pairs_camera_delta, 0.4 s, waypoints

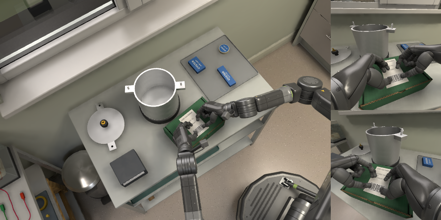R 156 52 1273, -41 67 62, -63 -70 33, 12, tips 16 28 124, 16 66 125, 6 44 75, -10 40 66, -22 39 59. L 115 85 1261, 48 -17 86, 64 74 -21, 21, tips 16 -29 124, 24 -65 125, 7 -64 124, -10 -40 66, -21 -40 59. Base. Camera 1294, -10 -38 -92

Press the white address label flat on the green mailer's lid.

R: position x=-11 y=-13 z=-1 rotation rx=-0.2 ry=+0.5 rz=-0.1 grip=+1 thumb thumb_x=-4 thumb_y=-1 thumb_z=+0 index index_x=-1 index_y=+1 index_z=+0 middle middle_x=+0 middle_y=+0 middle_z=+0 ring ring_x=+0 ring_y=+0 ring_z=-1 little little_x=+0 little_y=+0 little_z=+0 | L: position x=-10 y=-13 z=-1 rotation rx=-0.6 ry=-0.1 rz=+0.1 grip=+3 thumb thumb_x=-2 thumb_y=+2 thumb_z=+1 index index_x=+0 index_y=+0 index_z=+0 middle middle_x=+0 middle_y=-2 middle_z=+2 ring ring_x=+0 ring_y=+0 ring_z=+0 little little_x=+0 little_y=+0 little_z=+0 | base forward=+0 left=+0 turn_left=+0.0
